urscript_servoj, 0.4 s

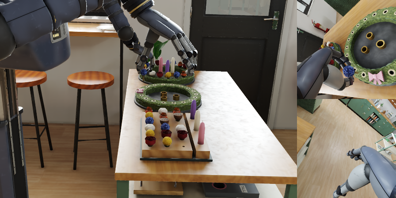R joints 91 66 -71 122 -109 86 -127, 500 -268 411, 0 0 -100, 100 0 0, 96, tips 15 -12 123, 21 106 124, 4 106 125, -13 107 122, -28 104 102. L joints 15 111 -73 113 11 -31 106, 286 620 139, -11 17 -98, -84 -54 0, 28, tips 15 -25 124, 24 -68 125, 6 -67 125, -10 -42 56, -22 -41 51. Torso joints 799. Base. Camera 603 -1109 640, -15 93 -34, 98 18 3
servoj([1.5957, 1.1592, -1.2315, 2.1219, -1.8965, 1.4947, -2.2083]) # right
rq_move(0) # right
set_thumb([0.015, -0.012, 0.123]) # right
set_index([0.021, 0.106, 0.124]) # right
set_middle([0.004, 0.106, 0.125]) # right
set_ring([-0.013, 0.107, 0.122]) # right
set_little([-0.028, 0.104, 0.102]) # right
servoj([0.2658, 1.9369, -1.2678, 1.9791, 0.1938, -0.5381, 1.8459]) # left
rq_move(182) # left
set_thumb([0.015, -0.025, 0.124]) # left
set_index([0.024, -0.068, 0.125]) # left
set_middle([0.006, -0.067, 0.125]) # left
set_ring([-0.010, -0.042, 0.056]) # left
set_little([-0.022, -0.041, 0.051]) # left
set_torso([0.799])
set_base([0.000, 0.000, 0.0000])

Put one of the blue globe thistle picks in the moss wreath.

servoj([0.2865, 1.8830, -1.3161, 1.9305, 0.1287, -0.5389, 1.8841]) # left
rq_move(221) # left
set_thumb([0.016, -0.033, 0.122]) # left
set_index([0.023, -0.063, 0.124]) # left
set_middle([0.006, -0.064, 0.124]) # left
set_little([-0.021, -0.041, 0.051]) # left
set_base([0.000, 0.000, -0.0002])
